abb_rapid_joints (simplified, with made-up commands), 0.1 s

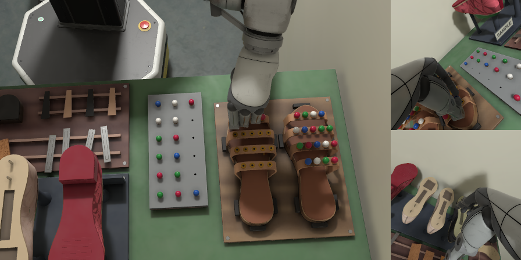R joints 87 30 -58 91 -125 95 -108, 630 56 301, 0 0 -100, 100 0 0, 104, tips 9 -10 133, 25 112 135, 7 113 135, -11 113 131. L joints -3 43 14 116 47 -74 0, 521 522 69, 7 -1 -100, -99 12 -7, 0, tips 18 -39 122, 19 -60 124, 7 -47 74, -11 -44 65. Torso joints 745. Base. Camera 862 483 839, -37 -5 -93, -9 100 -2
T_ROB_R: MoveAbsJ [87.3,29.9,-57.8,90.8,-124.9,94.9,-108.2], v10, fine, tool0;
T_ROB_R: g_MoveTo 103.7;
T_ROB_R: Set_thumb [8.8,-10.0,133.1];
T_ROB_R: Set_index [24.9,112.2,134.9];
T_ROB_R: Set_middle [6.5,112.7,135.4];
T_ROB_R: Set_ring [-11.4,113.1,131.4];
T_ROB_L: MoveAbsJ [-3.1,42.7,14.1,115.9,47.1,-73.7,0.5], v10, fine, tool0;
T_ROB_L: g_MoveTo 0.0;
T_ROB_L: Set_thumb [17.8,-39.4,122.4];
T_ROB_L: Set_index [19.0,-60.4,123.6];
T_ROB_L: Set_middle [7.2,-46.7,73.8];
T_ROB_L: Set_ring [-10.8,-44.5,65.4];
Set_torso [745.3];
Set_base [0.0,0.0,0.0];

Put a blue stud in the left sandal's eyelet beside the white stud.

T_ROB_L: MoveAbsJ [-3.4,42.1,13.6,115.3,46.5,-72.7,-0.1], v80, fine, tool0;
T_ROB_L: g_MoveTo 0.6;
T_ROB_L: Set_thumb [18.3,-43.6,120.9];
T_ROB_L: Set_index [20.0,-56.8,121.3];
T_ROB_L: Set_middle [7.1,-46.7,74.2];
T_ROB_L: Set_ring [-10.8,-44.0,65.7];
Set_base [-0.1,-0.2,0.0];
